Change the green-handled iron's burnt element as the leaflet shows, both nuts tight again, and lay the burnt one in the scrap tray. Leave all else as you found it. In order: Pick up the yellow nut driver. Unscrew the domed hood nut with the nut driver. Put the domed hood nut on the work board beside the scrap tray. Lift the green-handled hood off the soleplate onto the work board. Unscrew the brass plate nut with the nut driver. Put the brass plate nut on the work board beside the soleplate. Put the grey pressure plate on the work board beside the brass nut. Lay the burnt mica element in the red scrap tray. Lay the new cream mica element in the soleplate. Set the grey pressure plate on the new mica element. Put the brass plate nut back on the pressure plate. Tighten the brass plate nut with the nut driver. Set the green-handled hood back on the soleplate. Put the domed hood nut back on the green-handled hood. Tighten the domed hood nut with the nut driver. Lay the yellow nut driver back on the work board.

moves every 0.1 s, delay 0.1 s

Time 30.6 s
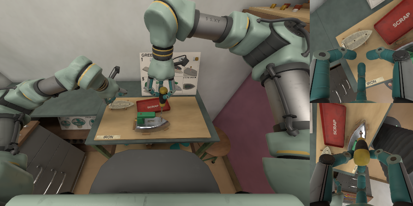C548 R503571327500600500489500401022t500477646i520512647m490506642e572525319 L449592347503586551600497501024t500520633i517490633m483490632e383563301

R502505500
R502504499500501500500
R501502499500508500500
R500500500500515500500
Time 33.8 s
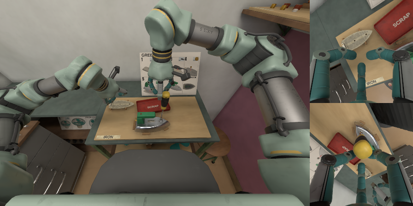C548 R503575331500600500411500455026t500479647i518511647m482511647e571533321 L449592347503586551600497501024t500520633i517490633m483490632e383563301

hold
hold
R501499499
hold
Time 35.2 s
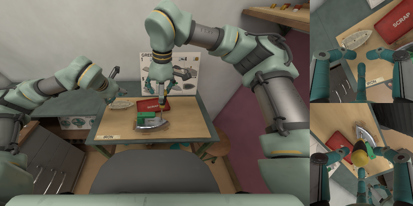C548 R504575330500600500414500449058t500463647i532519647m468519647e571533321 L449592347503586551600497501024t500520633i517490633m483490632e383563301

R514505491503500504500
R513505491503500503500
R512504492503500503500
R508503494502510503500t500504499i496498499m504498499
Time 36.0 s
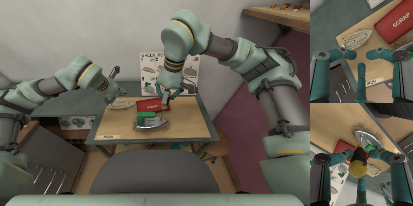C548 R510578327493600506401494484039t500471645i523514645m476514645e580540320 L449592347503586551600497501024t500520633i517490633m483490632e383563302

R500499499498526502500t500500501i501500501m499500501
Ri502501501
hold
R501499498t500505500i497498501m503499501
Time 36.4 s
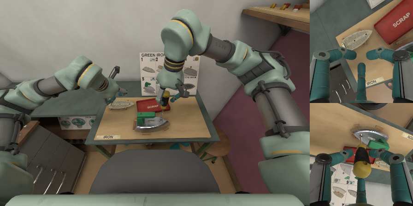C548 R509578327493600506402492516040t500471647i524514646m475514646e579543321 L449592347503586551600497501024t500520633i517490633m483490632e383563301

Ri496498500
Rt500506500i496498500m505498500
Rt500505500i495497500m505497500
Rt500501499i499499499m502499499
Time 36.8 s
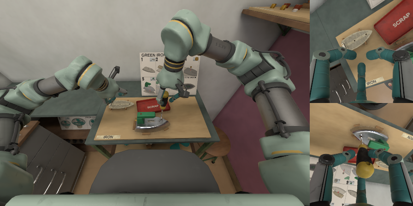C548 R509578326493600505402492516032t500477647i521512647m479512647e579543321 L449592347503586551600497501024t500520633i517490633m483490632e383563301

Rt500507497i489494495m511494495
Rt500515493i479489488m521488488
R501499499t500522488i470484480m530484480
Rt500523486i466483476m534482475
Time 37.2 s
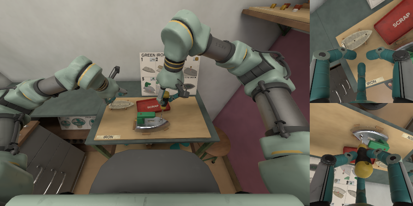C548 R510579326493600505402492516024t500482645i519509646m481509646e579543321 L449592347503586551600497501024t500520633i517490633m483490632e383563301

Rt500521487i468484477m532483477
Rt500520488i469485478m532484478
Ri469485479m531484478
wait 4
R501497498
hold
hold
R498496501499500497500t500523485i464483473m536482472
R496496504497500495500t500524485i463483472m537482471
R494495505496500494500i463483471
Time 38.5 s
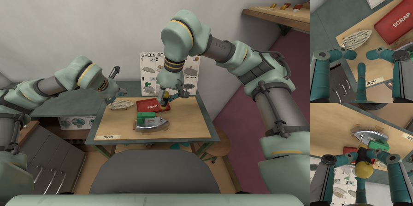C548 R509579327494600505401493516023t500483644i519509645m481509645e579543321 L449592347503586551600497501024t500520633i517490633m483490632e383563301

R495496505497500495500t500524485
R497498502498500497500
R500499500m538482471
R502501499
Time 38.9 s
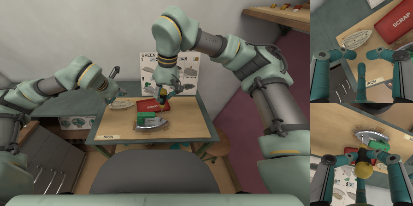C548 R508578329500600501401500516023t500484644i519509645m481509645e574539321 L449592347503586551600497501024t500520633i517490633m483490632e383563301

R502501499
hold
hold
hold
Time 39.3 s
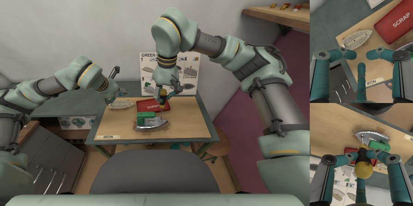C548 R507578329500600500401500516023t500484644i519509645m481509645e574539322 L449592347503586551600497501024t500520633i517490633m483490632e383563301

hold
R501499498
R501500498500500499500
hold
hold
Rm539483470
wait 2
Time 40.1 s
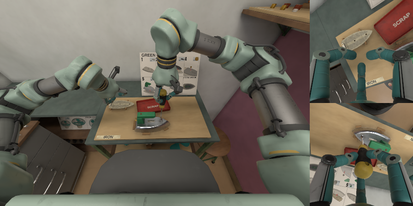C548 R507579329501600501401501516023t500484644i519509645m481509645e574539322 L449592347503586551600497501024t500520633i517490633m483490632e383563301

R500499499
R498500499500499500500
R498500499500493500500
R499499499500486500500
R501499499500478499500
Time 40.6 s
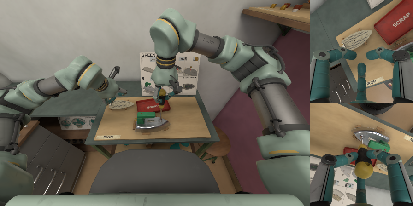C548 R507579329500600501401500513022t500484644i519509645m481509645e573539322 L449592347503586551600497501024t500520633i517490633m483490632e383563301

R502499499500471499500
R502499498500464500500
R501499498499457500500i465481472m540486470e501496499
R501499498499449500500i468479473m542489470
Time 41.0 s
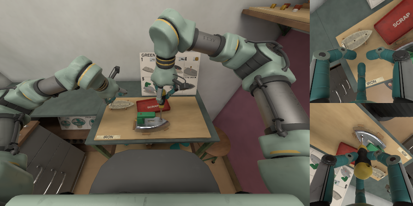C548 R507579329501600501402501479022t500484644i515512644m478506645e574537321 L449592347503586551600497501024t500520633i517490633m483490632e383563301

R500499499499443500500t500522486i471475474m545492470
R500499499500439500500t499521487i476471475m548496470
R500498498500437500500t499520487i480468475m550500469
R500498498500437500500t499519488i485466476m553505469
